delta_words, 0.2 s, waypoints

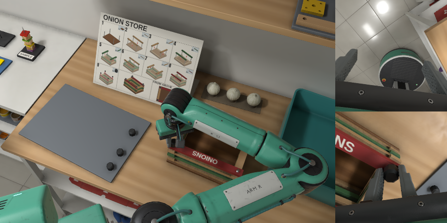R 42 927 539, 0 100 -1, -95 0 -30, 25. L -701 849 521, 0 100 0, 91 0 40, 110. Base. Camera 1060, 2 81 58, 100 -2 0

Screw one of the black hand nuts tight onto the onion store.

R right 1 cw 28 tipright 1 close 25 L right 0 tipaway 0 B500500500
